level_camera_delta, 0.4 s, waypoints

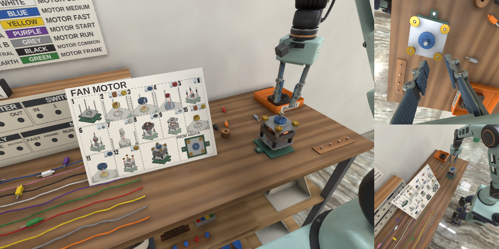R 299 313 553, 1 100 1, -75 0 66, 34. Base. Camera 489, -3 59 81, 100 6 0

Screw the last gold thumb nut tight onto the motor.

R498459442499435500556
